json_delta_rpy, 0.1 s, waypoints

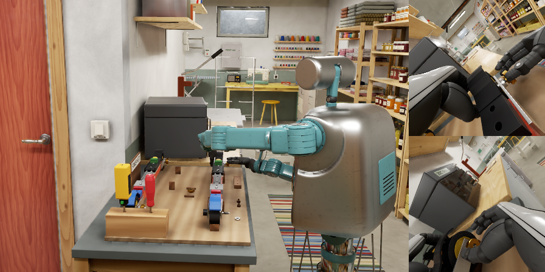R 603 -144 952, 81 58 0, 57 -80 -18, 41, tips 15 16 125, 24 72 126, 6 72 126. L 661 -81 950, 20 -28 -94, -54 77 -34, 6, tips 16 -33 124, 16 -63 125, 6 -45 63. Base. Camera -526 1469 1495, 61 -76 -21, -78 -63 1

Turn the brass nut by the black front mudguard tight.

{"right": {"position": {"x": 6.8, "y": -11.2, "z": 2.1}, "rotation": {"roll": 0.7, "pitch": 0.6, "yaw": -0.1}, "grip": 0.39, "thumb": {"thumb_x": -0.1, "thumb_y": 4.4, "thumb_z": 0.0}, "index": {"index_x": -0.1, "index_y": -0.7, "index_z": 0.0}, "middle": {"middle_x": 0.0, "middle_y": -0.1, "middle_z": 0.0}}, "left": {"position": {"x": -1.9, "y": -1.7, "z": -0.3}, "rotation": {"roll": -0.2, "pitch": 0.3, "yaw": 0.4}, "grip": 0.00, "thumb": {"thumb_x": 4.2, "thumb_y": -18.2, "thumb_z": -6.1}, "index": {"index_x": 2.8, "index_y": 20.7, "index_z": -8.0}, "middle": {"middle_x": 0.0, "middle_y": 0.0, "middle_z": -0.1}}, "base": {"forward": -0.1, "left": 0.3, "turn_left": 0.0}}
